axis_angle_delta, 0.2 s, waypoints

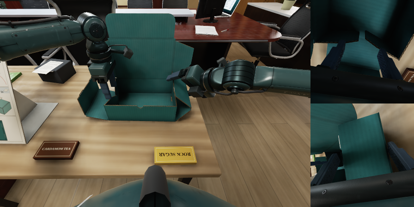R 515 -92 97, 63 50 -60, -2 -75 -66, 94. L 508 165 86, 1 0 -100, -100 2 -1, 63. Base. Head 0 44. Camera 111 -1 396, 72 0 -69, 0 -100 0

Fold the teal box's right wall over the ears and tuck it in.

right position: 0.1 1.8 0.8; rotation: 1.00 0.06 0.00 0.3; gripper: 9.4
left position: 0.0 0.2 -0.7; rotation: 0.75 0.66 -0.05 0.5; gripper: 6.4
base: 0.0 0.0 0.0
head: 0.1 0.0
